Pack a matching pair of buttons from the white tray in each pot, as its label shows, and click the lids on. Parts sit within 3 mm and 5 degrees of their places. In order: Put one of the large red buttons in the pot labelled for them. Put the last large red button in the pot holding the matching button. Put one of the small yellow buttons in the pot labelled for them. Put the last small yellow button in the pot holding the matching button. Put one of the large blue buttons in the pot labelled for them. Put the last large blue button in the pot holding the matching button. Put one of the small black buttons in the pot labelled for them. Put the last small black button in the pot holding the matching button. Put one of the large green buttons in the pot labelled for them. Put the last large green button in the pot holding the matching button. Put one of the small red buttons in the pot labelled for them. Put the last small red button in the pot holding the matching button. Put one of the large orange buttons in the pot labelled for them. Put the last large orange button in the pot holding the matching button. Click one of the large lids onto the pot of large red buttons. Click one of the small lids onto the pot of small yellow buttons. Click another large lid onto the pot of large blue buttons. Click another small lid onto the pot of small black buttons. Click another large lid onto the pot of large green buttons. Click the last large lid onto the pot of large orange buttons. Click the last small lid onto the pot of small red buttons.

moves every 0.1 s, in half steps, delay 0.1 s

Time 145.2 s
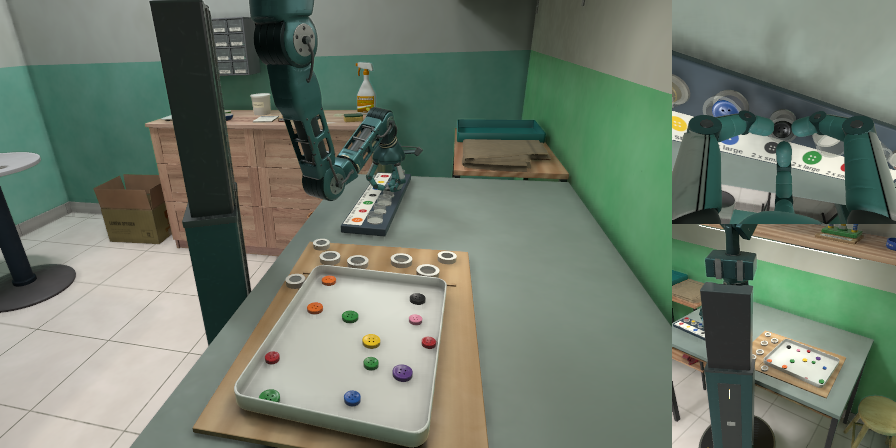C524 R537616573500600500454500411026t500477637i518510637m481511636e489586511

hold
hold
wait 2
R499490498
R500478492
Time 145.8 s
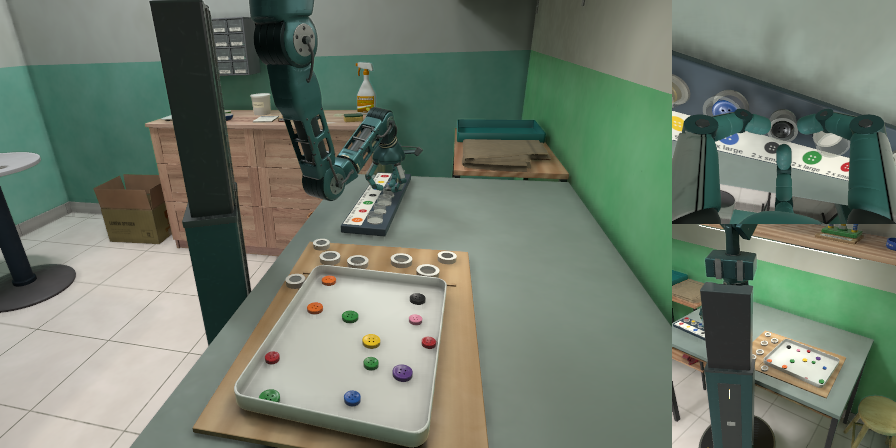C524 R537616573500600500454500411034t500475636i522513637m479512637e489586511

R501474468500504500500
R502476441501510502500
R501484416499516503500
R502492399498520501500
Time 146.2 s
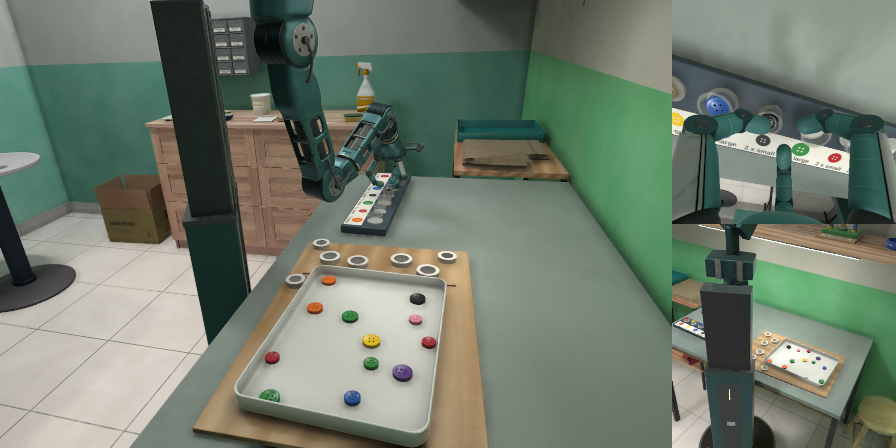C524 R537611566500600501451501413034t500475636i522513637m479512637e489586509

R502498393500522500500
R501500391500524500500
R502502393498526501500
R502502393497526499500
